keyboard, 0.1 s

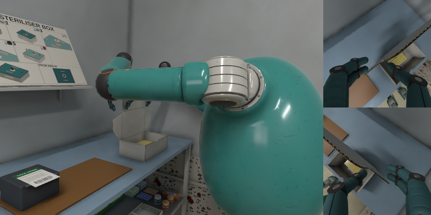R -80 153 1246, -41 91 -12, -24 2 97, 44, tips 0 -31 145, 12 30 147, -12 30 147. L -194 149 1024, -13 91 41, 94 -2 34, 42, tips 0 31 145, 12 -28 146, -12 -28 146. Base. Camera 398, 1 14 99, 100 -5 0

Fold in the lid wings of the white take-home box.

R> f6 L> a1 f6
